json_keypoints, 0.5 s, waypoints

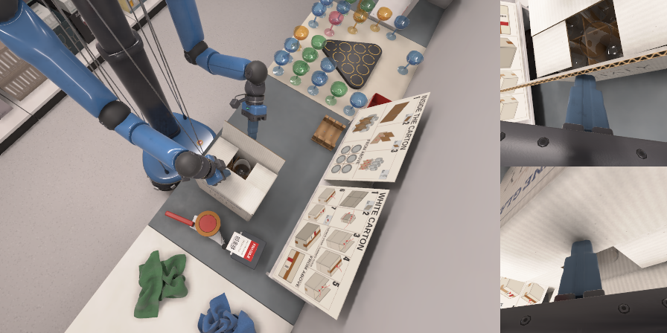R 589 53 252, 15 46 -87, -98 18 -7, 0. L 537 208 305, 55 -40 -73, -80 0 -61, 0. Base. Camera 814 -76 1105, -22 24 -94, 58 81 7
{"right": {"points": [571.1, -1.9, 356.6, 598.4, 51.7, 252.3, 578.8, 55.3, 250.9]}, "left": {"points": [470.5, 256.0, 392.1, 529.0, 207.6, 298.7, 544.9, 207.5, 310.8]}, "base": [0.0, 0.0, 0.000]}

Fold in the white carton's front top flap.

{"right": {"points": [571.9, -0.8, 350.2, 597.8, 53.6, 245.9, 578.1, 57.1, 244.8]}, "left": {"points": [498.0, 184.1, 389.0, 556.4, 135.3, 295.7, 572.3, 135.2, 307.8]}, "base": [-0.1, 0.1, 0.000]}
